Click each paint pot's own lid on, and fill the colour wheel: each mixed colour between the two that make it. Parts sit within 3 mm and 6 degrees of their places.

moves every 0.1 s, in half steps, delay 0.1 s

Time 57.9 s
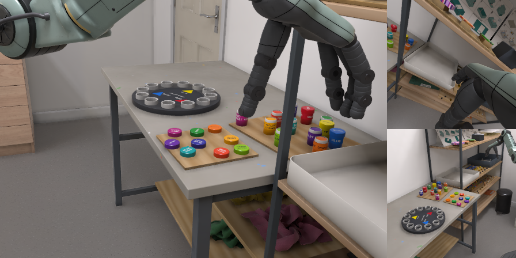C523 R536544372500600500597500523115t519487648i527625649m505626650r484626645e439524396

hold
Rm500498500
Ri497500500m500477498r500488501
Ri495500500m501448482r500451492
Ri493500499m502436455r502430465
Rm502455450r503442438
Rm502481465r503474446
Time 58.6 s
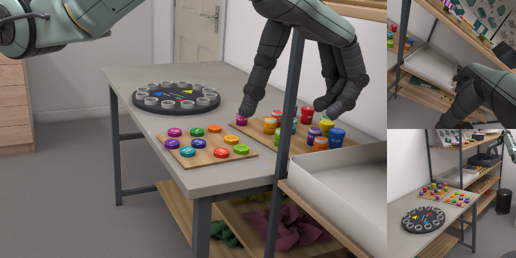C523 R536544372500600500597500523086t519487647i521622649m506562617r484561623e439524396

Rm501496487r501495471
Rm500499493
Ri500501500m500500494
R473508502500506500500t500503501i500497500m500500496
R430522502500516500500t500507501i500493500
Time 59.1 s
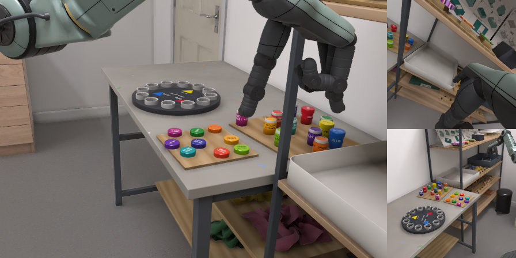C523 R534545372500600500598500521080t520488648i520620650m508553590r487548580e437526397

R403532502500520500500t500510501i500491500
R397532502500522500500t500511500i500491500
R397534502500522502500t500510500i500490500
R399536503501522502500t500510500i500490498
R401536503501522502500t500510500i500489492
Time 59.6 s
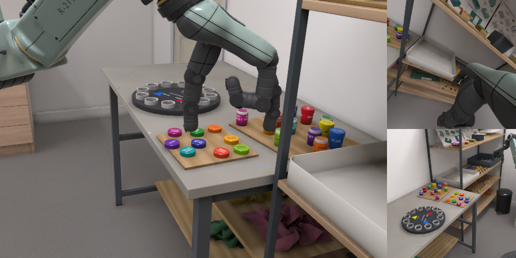C523 R509553372501600500600499503057t520502649i520605650m508553590r487548580e415544405

R399534503500522502500t500510495i501490486
R397534502500522502500t500511488i500496492
R397534502501522502500t501510484i501497492
R399534501501522502500t501506489i500498496
R401534501500522502500t500506500i502491495m500500498r500500498
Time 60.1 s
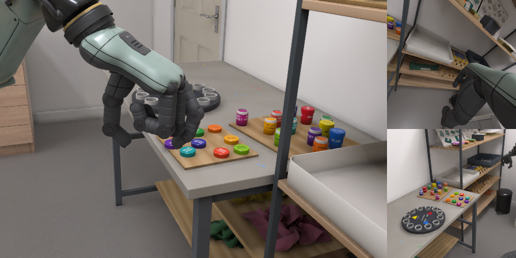C523 R481562372501600500598499481033t521520635i521593636m508553590r487548580e391554417

R399534503500522502500t500500498i500499498m500500499r500500499
R397534502500522502500t500503498i500498500
R399534503500522502500t501508496i501495500m500500497r500501497
R399534503501522502500t501499498i500502500m500500501r500500501
R428526501500516502500t500496499
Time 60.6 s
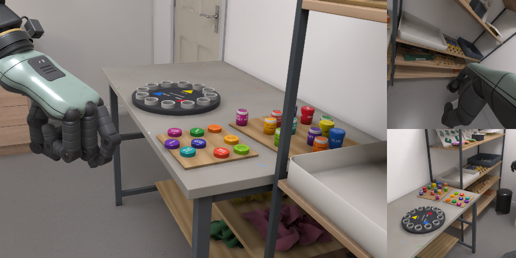C523 R453572372501600500592499461023t521527632i522586633m508553587r487549577e369556435

R469512501i499505499
hold
hold
hold
hold
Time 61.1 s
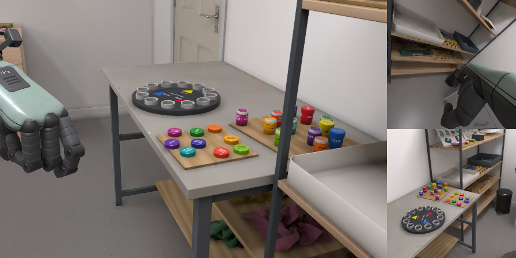C523 R447574372500600500590500457031t521521631i521591632m508553590r487548580e366556438

hold
B503500505
B507500512
B513500521
B517500529
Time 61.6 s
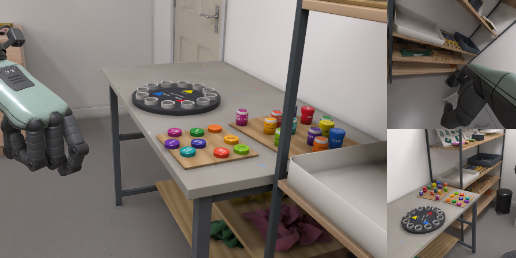C523 R450574374500600500591500459031t521521631i521591632m508553590r487548580e369556439

B522501537
R501500502 B526501544
B529501548
B532502553
B535502559
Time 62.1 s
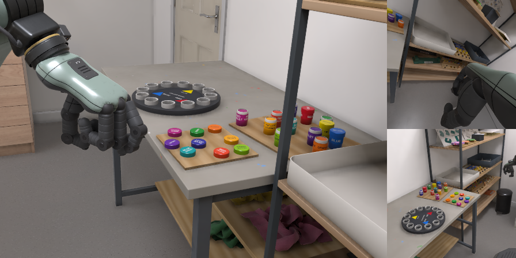C523 R470574395500600500597500474031t521521631i521591632m508553590r487548580e380556446

R501500502 B537502560
B538502562
B539502565
B539503566
B539503565
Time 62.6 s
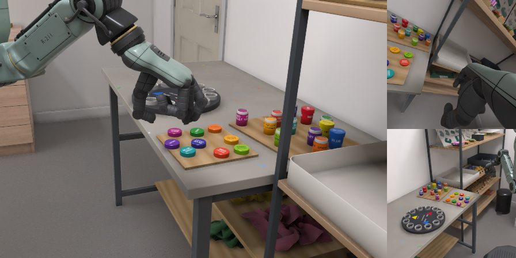C523 R496574436500600500600500501031t521521631i521591632m508553590r487548580e395556460

B538502561
B536502558
B534502557
B531502552
B528502545
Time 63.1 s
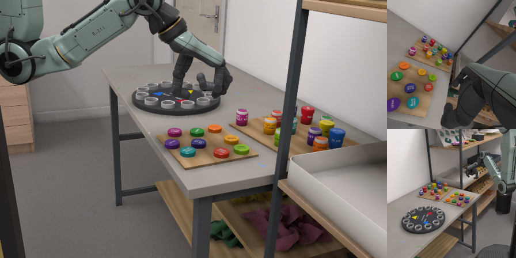C523 R508574471500600500598500521031t521521631i521591632m508553590r487548580e405556475

B524502539
B520501532
R499500498 B515501524
B510501517
R499500496 B506501510
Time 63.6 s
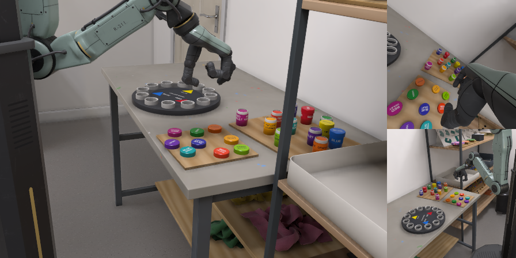C523 R512574494500600500594500534031t521521631i521591632m508553590r487548580e408556483

hold
hold
hold
hold
hold
